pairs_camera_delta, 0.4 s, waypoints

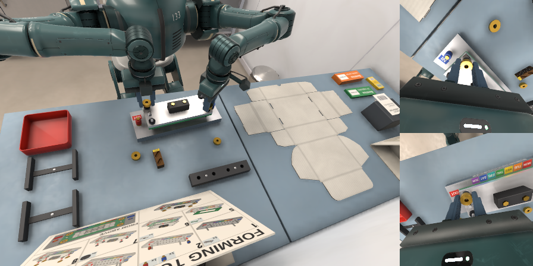R -172 -99 639, -14 53 83, 94 -18 28, 26. L 31 -96 674, -15 54 83, -56 64 -52, 26. Base. Camera 1440, 16 -54 -83

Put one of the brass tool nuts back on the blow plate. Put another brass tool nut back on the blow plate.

R: position x=+0 y=+2 z=+1 rotation rx=-7.0 ry=+28.6 rz=+44.8 grip=-12 | L: position x=-1 y=+2 z=+1 rotation rx=-7.8 ry=+28.8 rz=+44.3 grip=-11 | base forward=+0 left=+0 turn_left=+0.0
